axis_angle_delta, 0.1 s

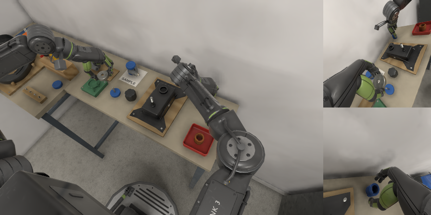R 631 -63 43, 1 0 -100, 77 -64 0, 54, tips 15 13 124, 24 81 126, 6 81 125, -10 40 66, -22 39 60. L 455 294 177, 0 0 -100, -86 51 0, 37, tips 16 -19 124, 24 -71 126, 7 -71 125, -11 -43 56, -22 -42 51. Base. Camera 200 -170 664, 41 32 -85, 50 -86 -8

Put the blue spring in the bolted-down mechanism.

right position: 0.0 0.0 -1.0; gripper: 5.5; thumb: 0.0 -0.1 0.0; index: 0.0 0.1 0.0; middle: 0.0 0.0 0.0; ring: 0.0 0.0 0.0; little: 0.0 0.1 0.0
left position: 0.0 0.0 0.0; gripper: 2.2; thumb: 0.2 -2.4 -0.6; index: -0.2 1.2 -0.3; middle: -0.1 1.2 -0.4; ring: 0.0 0.0 0.0; little: 0.1 0.1 0.0
base: 0.0 0.0 0.0
